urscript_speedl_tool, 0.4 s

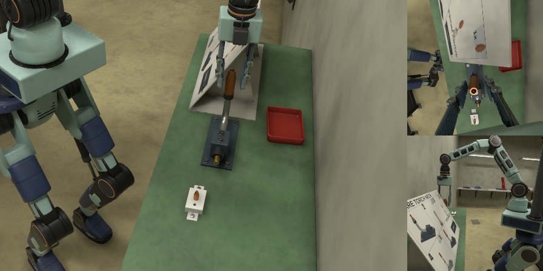R 123 657 926, 0 100 0, 100 0 -1, 44. Base. Camera 828, 5 68 73, 100 -8 0

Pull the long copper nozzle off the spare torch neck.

speedl(in_tool([0.000, 0.001, 0.006, 0.00, 0.00, 0.00]), a=5)
rq_move(174)
set_base([0.000, 0.000, 0.000])
